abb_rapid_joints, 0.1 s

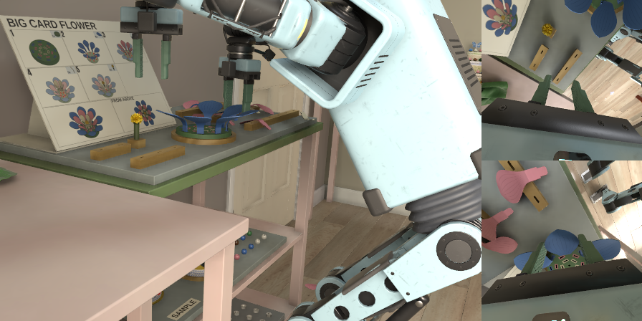R joints 127 23 -92 118 95 -87 -154, 398 -42 890, 0 1 -100, -93 37 0, 62. L joints 153 63 -103 122 -70 95 -10, 414 290 991, 0 0 -100, -93 -38 1, 40. Torso joints 343. Base. Camera -219 1121 1085, 44 -86 -25, -88 -47 5
T_ROB_R: MoveAbsJ [127.4,22.8,-91.9,117.5,94.7,-87.1,-153.6], vmax, fine, tool0;
T_ROB_R: g_MoveTo 62.2;
T_ROB_L: MoveAbsJ [152.6,63.0,-103.2,121.8,-70.1,95.2,-9.5], vmax, fine, tool0;
T_ROB_L: g_MoveTo 40.3;
Set_torso [343.5];
Set_base [0.0,0.0,0.0];

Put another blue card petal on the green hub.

T_ROB_R: MoveAbsJ [127.4,22.7,-91.9,117.5,94.7,-87.1,-153.5], vmax, fine, tool0;
T_ROB_R: g_MoveTo 59.3;
Set_base [-0.2,0.2,0.0];
